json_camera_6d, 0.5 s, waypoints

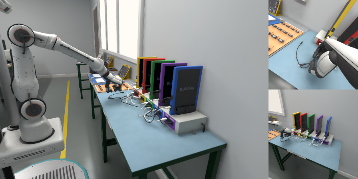R -165 22 1198, -12 84 52, 87 -16 46, 4, tips 25 48 154, 25 85 156, 9 61 105, -14 57 94, -30 55 85. Base. Camera 452, 2 -95 -30
{"arm": {"position": [-0.165, 0.022, 1.198], "rotation": [-0.469, -0.511, 0.720, 0.875, -0.158, 0.458], "gripper": 0.004, "thumb": [0.025, 0.048, 0.154], "index": [0.025, 0.085, 0.156], "middle": [0.009, 0.061, 0.105], "ring": [-0.014, 0.057, 0.094], "little": [-0.030, 0.055, 0.085]}, "base": [0.000, 0.000, 0.000]}

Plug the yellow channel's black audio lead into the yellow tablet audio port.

{"arm": {"position": [-0.169, 0.048, 1.210], "rotation": [-0.679, -0.468, 0.565, 0.706, -0.207, 0.677], "gripper": 0.004, "thumb": [0.024, 0.048, 0.154], "index": [0.025, 0.084, 0.156], "middle": [0.009, 0.062, 0.105], "ring": [-0.014, 0.057, 0.093], "little": [-0.030, 0.055, 0.085]}, "base": [0.000, 0.000, 0.000]}
